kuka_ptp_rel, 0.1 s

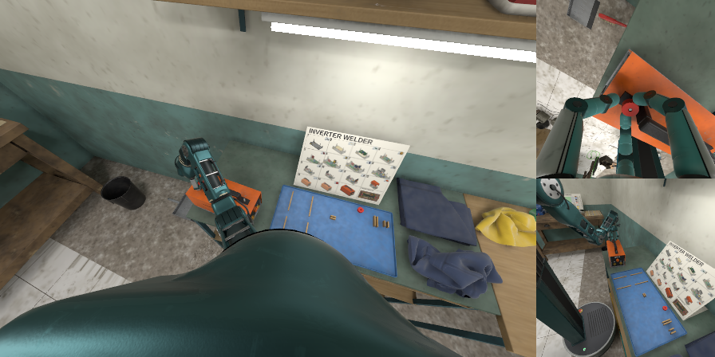R joints -42 34 83 26 -85 143, 436 380 146, 0 0 -100, -11 -99 0, 26, tips 0 -19 151, 19 11 152, -20 11 152. Torso joints 743. Base. Camera 98 13 804, 53 10 -84, 19 -98 0

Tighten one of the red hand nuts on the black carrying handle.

PTP_REL {A1 -0.70, A2 -0.34, A3 0.61, A4 -4.03, A5 1.22, A6 5.64}
GRIP(0.0)
